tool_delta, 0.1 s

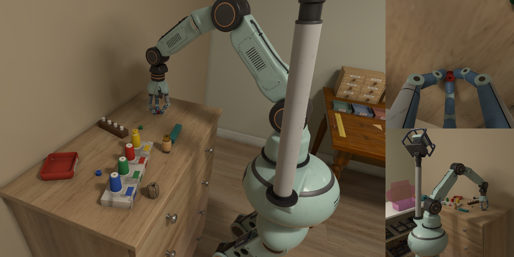R -124 548 1034, -1 100 0, -96 -1 27, 16, tips 0 -15 147, 14 8 147, -14 8 147. Base. Camera 563, 3 52 85, 100 -6 0

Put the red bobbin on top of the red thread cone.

R500501501500500500485t500508496i489494494m511493494 B500500500
